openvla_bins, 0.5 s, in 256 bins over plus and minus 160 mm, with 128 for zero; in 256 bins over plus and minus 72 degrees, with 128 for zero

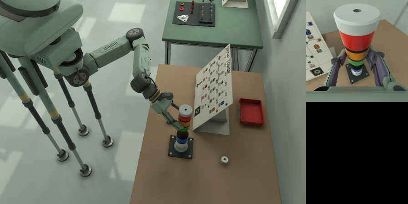R 126 83 1105, 72 67 14, -52 67 -52, 54. Base. Camera 1147, -2 -62 -78

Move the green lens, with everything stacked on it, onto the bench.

127 91 82 128 128 128 96 128 128 128
